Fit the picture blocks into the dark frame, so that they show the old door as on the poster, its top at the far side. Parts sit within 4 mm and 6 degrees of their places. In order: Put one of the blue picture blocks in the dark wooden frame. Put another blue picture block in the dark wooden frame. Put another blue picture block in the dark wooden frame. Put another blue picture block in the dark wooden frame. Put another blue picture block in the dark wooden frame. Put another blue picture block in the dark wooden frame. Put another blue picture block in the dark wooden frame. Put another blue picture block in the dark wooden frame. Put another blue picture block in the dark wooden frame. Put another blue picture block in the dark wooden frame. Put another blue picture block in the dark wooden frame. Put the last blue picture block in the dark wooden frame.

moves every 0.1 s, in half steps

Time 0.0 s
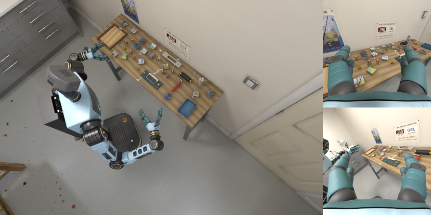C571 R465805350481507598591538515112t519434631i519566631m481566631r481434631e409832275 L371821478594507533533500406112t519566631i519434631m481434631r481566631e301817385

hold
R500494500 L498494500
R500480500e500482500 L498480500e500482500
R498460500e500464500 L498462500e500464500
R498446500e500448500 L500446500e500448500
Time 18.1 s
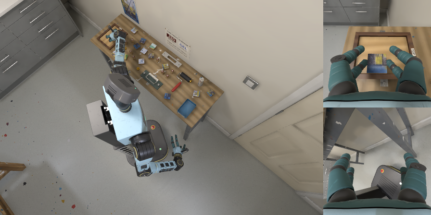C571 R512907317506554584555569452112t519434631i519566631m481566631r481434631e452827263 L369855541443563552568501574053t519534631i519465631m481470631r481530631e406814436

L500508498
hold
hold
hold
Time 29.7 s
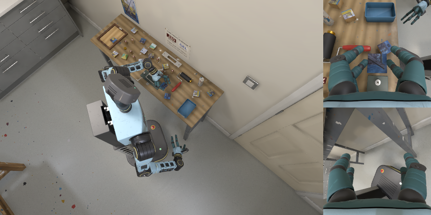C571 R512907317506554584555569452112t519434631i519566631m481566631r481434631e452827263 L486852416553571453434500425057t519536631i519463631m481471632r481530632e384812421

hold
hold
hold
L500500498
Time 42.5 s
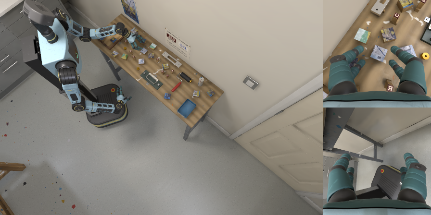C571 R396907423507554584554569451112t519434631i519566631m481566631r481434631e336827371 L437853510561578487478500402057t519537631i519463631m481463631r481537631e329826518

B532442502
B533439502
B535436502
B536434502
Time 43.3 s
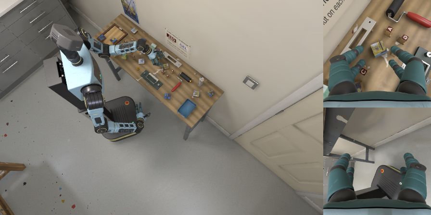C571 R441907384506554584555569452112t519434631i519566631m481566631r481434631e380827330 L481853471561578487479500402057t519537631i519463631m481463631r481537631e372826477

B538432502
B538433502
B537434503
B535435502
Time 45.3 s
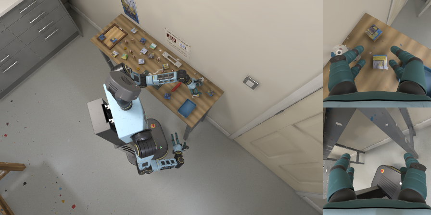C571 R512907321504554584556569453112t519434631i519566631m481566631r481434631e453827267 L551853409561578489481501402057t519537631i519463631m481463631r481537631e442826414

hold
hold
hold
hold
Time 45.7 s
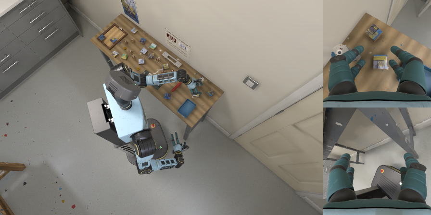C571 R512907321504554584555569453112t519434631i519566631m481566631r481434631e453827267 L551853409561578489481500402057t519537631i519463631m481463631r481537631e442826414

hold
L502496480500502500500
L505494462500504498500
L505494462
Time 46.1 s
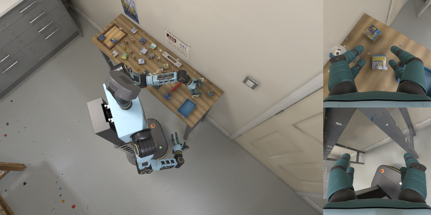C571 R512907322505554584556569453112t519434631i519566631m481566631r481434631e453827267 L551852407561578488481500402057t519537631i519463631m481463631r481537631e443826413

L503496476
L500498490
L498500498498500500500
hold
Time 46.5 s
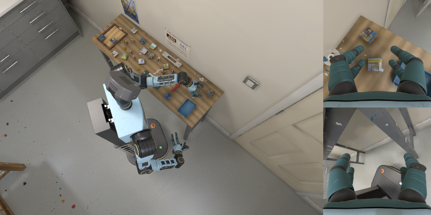C571 R512907321504554584556569453112t519434631i519566631m481566631r481434631e453827267 L552852404562578488480501402057t519537631i519463631m481463631r481537631e443826412

hold
hold
L497512506
L494526511
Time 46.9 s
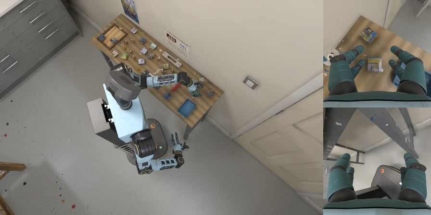C571 R512907321504554584556569453112t519434631i519566631m481566631r481434631e453827267 L552852404562578487480500402057t519537631i519463631m481463631r481537631e443826412

L493542513500498500500
L494550511
L497554507
L497552504
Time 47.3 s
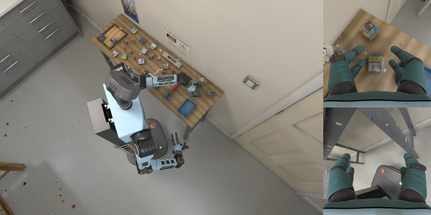C571 R512907321505554584556569453112t519434631i519566631m481566631r481434631e453827267 L551860406562578488480500402057t519537631i519463631m481463631r481537631e441826412

L498542502
L496530499
L498516500
hold
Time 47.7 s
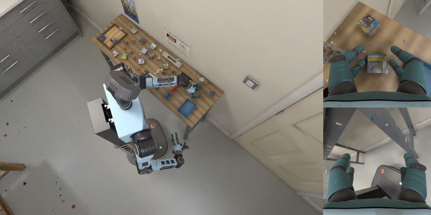C571 R512907321505554584556569453112t519434631i519566631m481566631r481434631e453827267 L551866406562578488481500402057t519537631i519463631m481463631r481537631e441827411

L498502500
hold
hold
Lm500511500r500489500
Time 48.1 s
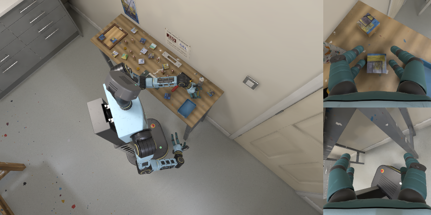C571 R512907321504554584556569453112t519434631i519566631m481566631r481434631e453827267 L551866406562578488481500402057t519537631i519463631m481463631r481537631e441827411

Lm500512500r500488500
Lm500515498r500485498
Lm500515497r500485497
Lm500515497r500485497
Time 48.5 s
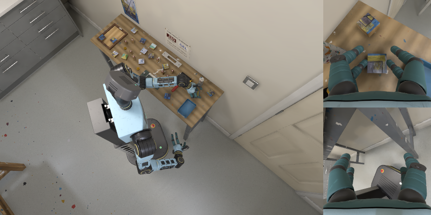C571 R512907321504554584556569453112t519434631i519566631m481566631r481434631e453827267 L551866406562578488481500402057t519537631i519463631m481470631r481530631e441827411

hold
hold
hold
hold
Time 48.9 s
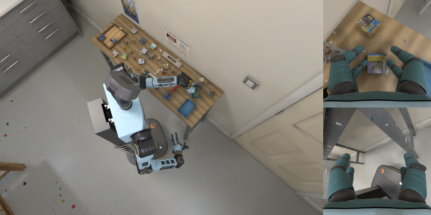C571 R512907321504554584556569453112t519434631i519566631m481566631r481434631e453827267 L551866406562578488481500402057t519537631i519463631m481470631r481530631e441827411

hold
L498472502
L495444503
L488418512500494500500
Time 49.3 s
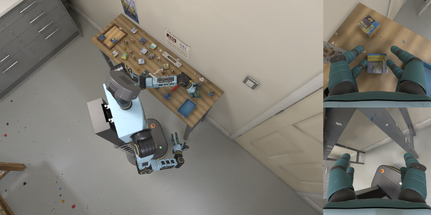C571 R512907321504554584556569453112t519434631i519566631m481566631r481434631e453827267 L551863406562578488481500402057t519537631i519463631m481470631r481530631e441827411

L475406522500488500500
L456412540500476500500
L437426561500466500500e457508510
L422452577500458500500e442510507
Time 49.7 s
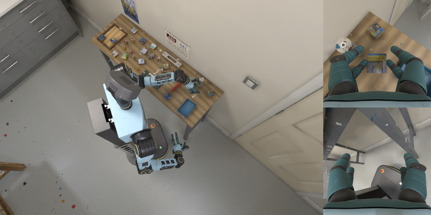C571 R512907321504554584555569453112t519434631i519566631m481566631r481434631e453827267 L546849411563578494490500400057t519537631i519463631m481470631r481530631e437827412

L414474587500452500500e432510503
L409488591500450500500
L409496592500448502500
L407500592500448502500
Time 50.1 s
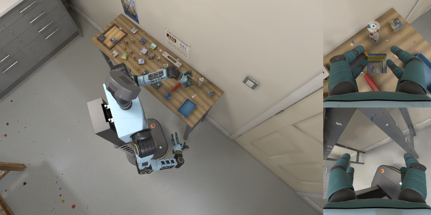C571 R512907321504554584556569453112t519434631i519566631m481566631r481434631e453827267 L532846425563577510516499401057t519536631i519463631m481470631r481530631e426829412

L409500592500446502500
L409500594502446500500
L411500595502446500500e448500484
L411502595502448500500e452498485
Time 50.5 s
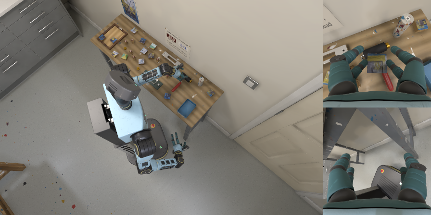C571 R512907322504554584556569453112t519434631i519566631m481566631r481434631e453827267 L518846440557578526543499410057t519536631i519463631m481470631r481530631e417829409

L411502595502448500500e460498486
L409502594500448502500e467498483
L409500594502446502500e473498483
L407500592502446502500e477496483
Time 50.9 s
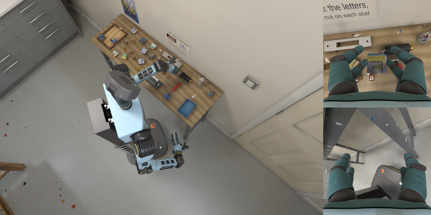C571 R512907322504554584556569453112t519434631i519566631m481566631r481434631e453827267 L505846455548578541566499425057t519537631i519463631m481470631r481530631e411829407

L405500592502446500500e481498484
L403500591500446500500e484498487
L401500589500448500500e488500490
L399500589502448502500e491498492
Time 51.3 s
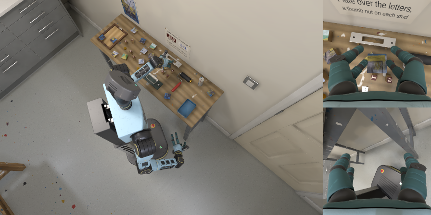C571 R512907322505554584556569453112t519434631i519566631m481566631r481434631e453827267 L490846469535578552584499446057t519537631i519463631m481470631r481530631e408829405

L396502588502448502500e495500495
L394502588502446502500e498500498
L392502587500446500500e502500502
L392500585500446500500e506500509
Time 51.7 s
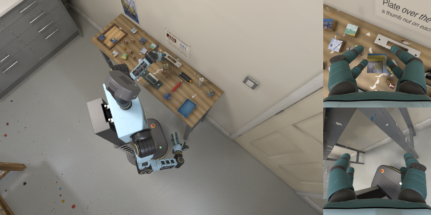C571 R512907322505554584556569453112t519434631i519566631m481566631r481434631e453827267 L473846483519578560596499471057t519536631i519463631m481470631r481529631e407829404

L392500585500448500500e510500514
L394500586502448502500e514500521
L396500586502448502500e517500530
L396500586502446502500e520498536
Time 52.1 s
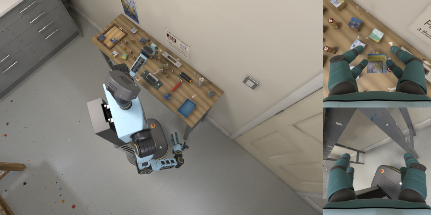C571 R512907322505554584556569453112t519434631i519566631m481566631r481434631e453827267 L457846496502578563600499498057t519537631i519463631m481470631r481530631e409828407

L396500586500446500500e520496543
L396500586500446500500e521494549
L398500584500448500500e522490555
L400500585502448502500e523486561
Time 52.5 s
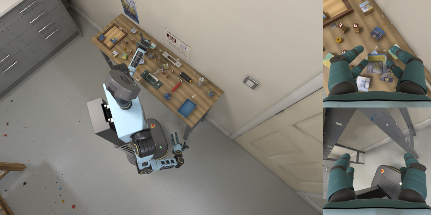C571 R512907322505554584556569453112t519434631i519566631m481566631r481434631e453827267 L441846510484578560596499526057t519537631i519463631m481470631r481530631e412828414

L400498585502448502500e524482566
L400498585502448502500e523476572
L400500585500448500500e522470577
L402504585500448500500e521464581
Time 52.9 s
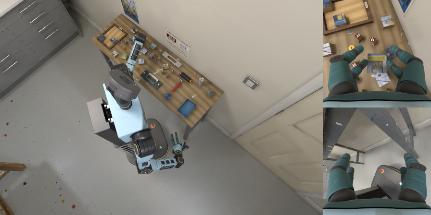C571 R512907322505554584556569453112t519434631i519566631m481566631r481434631e453827267 L425846523467578554585500552057t519536631i519463631m481470631r481529631e416824425

L407512582500450500500e519458581
L419528570502456500500
L437540553502466500500
L459536531
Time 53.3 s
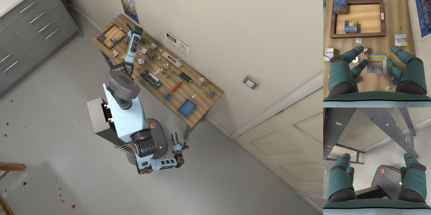C571 R512907322505554584556569453112t519434631i519566631m481566631r481434631e453827267 L411850535455578544570500571057t519537631i519463631m481470631r481530631e418818437

L479522514502490500500
hold
hold
hold
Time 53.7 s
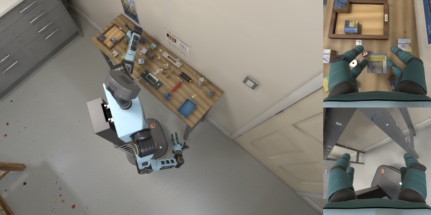C571 R512907322505554584556569453112t519434631i519566631m481566631r481434631e453827267 L409853537453578542567500574057t519537631i519463631m481470631r481529631e419817439

hold
hold
hold
L499496496
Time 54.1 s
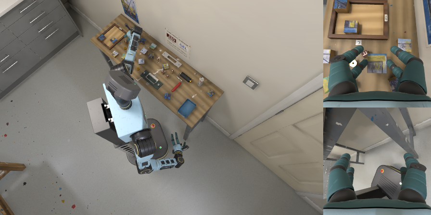C571 R512907322505554584556569453112t519434631i519566631m481566631r481434631e453827267 L409853537453578542567500574057t519537631i519463631m481470631r481529631e419817439

hold
hold
hold
B500501500
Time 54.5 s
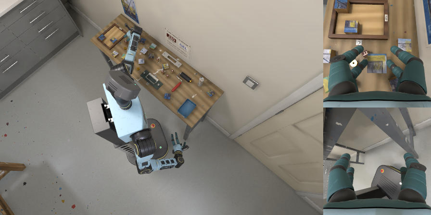C571 R512907322505554584556569453112t519434631i519566631m481566631r481434631e453827267 L409853536453578542567500574057t519537631i519463631m481470631r481529631e419817438

B497506500
B491516500
B484529500
B478541500
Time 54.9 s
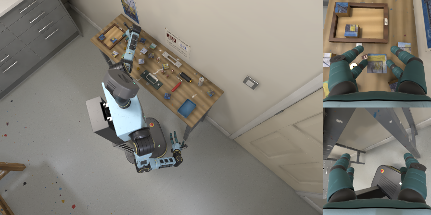C571 R508908325504553584555569453112t519434631i519566631m481566631r481434631e448827272 L405852540453577543567500574057t519537631i519463631m481470631r481529631e414817443

B473550500
B470555500
B468558500
B469558500
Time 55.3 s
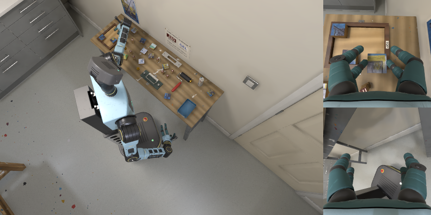C571 R488907342505554584556569453112t519434631i519566631m481566631r481434631e430827288 L385853557453578542567500574057t519537631i519463631m481470631r481529631e395817459

B470555500
B474549500
B478540500
B484530500
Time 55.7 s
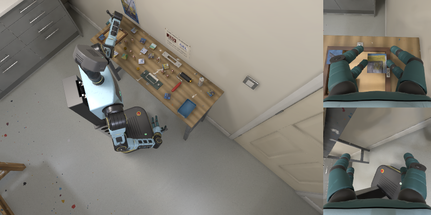C571 R471907358505554584556568453112t519434631i519566631m481566631r481434631e412827303 L367853573454578542567500574057t519537631i519463631m481470631r481529631e378817474

B490518500
hold
L505496495
hold
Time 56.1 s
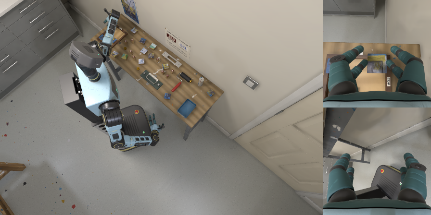C571 R467907361505554584556569453112t519434631i519566631m481566631r481434631e409827307 L364853576454578542567499574057t519537631i519463631m481470631r481529631e374817477

hold
hold
hold
hold
